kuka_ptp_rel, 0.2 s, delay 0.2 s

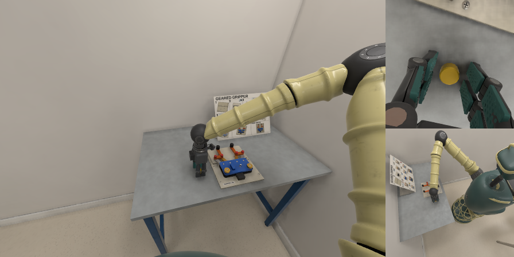R joints 125 24 51 123 108 55 158, 572 -14 22, 0 0 -100, -97 -26 0, 46. Torso joints 560. Base. Camera 139 3 577, 82 3 -57, 4 -100 0

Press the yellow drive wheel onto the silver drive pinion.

GRIP(5.9)
